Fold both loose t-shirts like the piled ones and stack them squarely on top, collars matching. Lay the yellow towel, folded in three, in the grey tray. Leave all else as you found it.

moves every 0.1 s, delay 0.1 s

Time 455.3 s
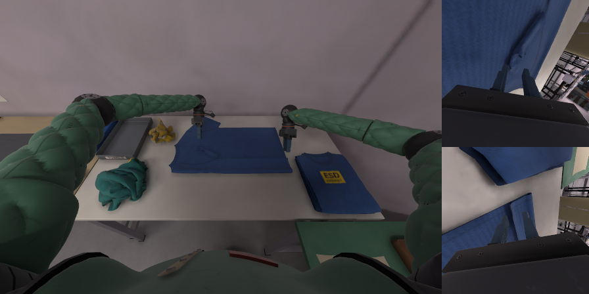C550 R594670380498576435499435424030e658587312 L467669408499577436499436423030e387579355 E500549

Le511503504
hold
hold
R500499516507500500500 L499499515507500499503
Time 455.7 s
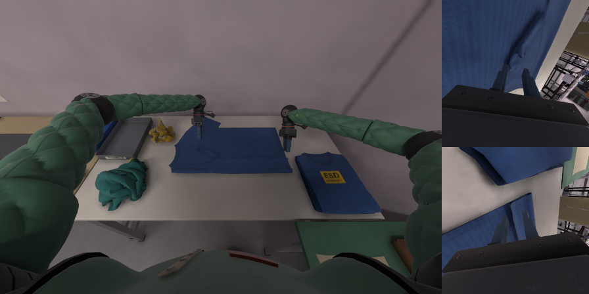C550 R594670380498576435499435424030e658587312 L467669408499577436499436423030e387579355 E500549

R500499534513500500500e487497515 L499500530513500499505e515497507
R499498542516500500500 L498499538516500500500
R499499543516500500500 L498499539517500501507
R499499542517500500500 L498499538517500500500
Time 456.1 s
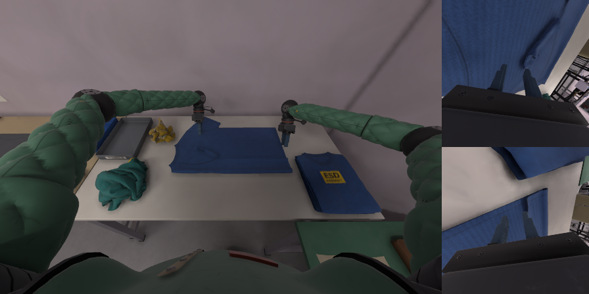C550 R595670398498589454499454411030e655585315 L467669424499589455499455411037e389575356 E500549

R499498542517500499500 L498499537517500500503e516498506
R499497543517500499500 L497498538517500500500e516498506
R499498542517500500500 L498498538517500500500e518499507
R499499542517500500500 L498499538517500500500
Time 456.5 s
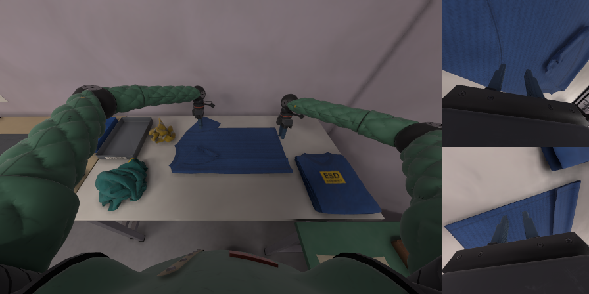C550 R595670414499596473498473404030e652584319 L466669438500597474499474403040e392572357 E500549

R499498543517500500500 L499498539517500500505
R499497543517500500500 L498498539517500500500
R499499540516500500500 L498499537515500500500e521507506
R499509531510500500500 L498508530510500500500e528513507
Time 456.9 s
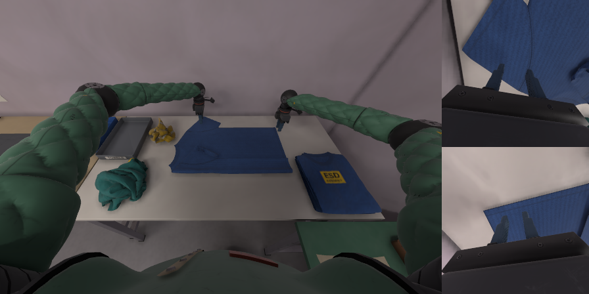C550 R595670432499600496498496400030e649585321 L466669454500600496498496400045e395571358 E500549

R499519522 L499519524e537523508
R499525516 L499526520e543530507
R499525514 L499525518e544531505
R499514509 L499514510e534522504
